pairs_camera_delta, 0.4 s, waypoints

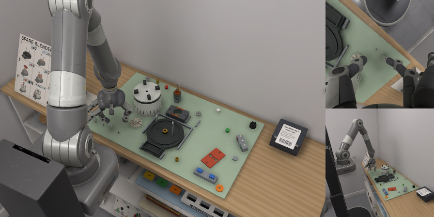R -212 44 1464, -2 69 72, -100 4 -7, 53, tips 0 -48 176, 30 124 157, 0 28 178, -30 124 157. Base. Camera 1197, -2 -68 -73

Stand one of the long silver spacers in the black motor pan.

position x=-25 y=+9 z=+33 rotation rx=+0.3 ry=-3.3 rz=-2.9 grip=-22 thumb thumb_x=+0 thumb_y=+19 thumb_z=+0 index index_x=+0 index_y=+0 index_z=+0 middle middle_x=+0 middle_y=-4 middle_z=+0 ring ring_x=+0 ring_y=+0 ring_z=+0 | base forward=+0 left=+0 turn_left=+0.0
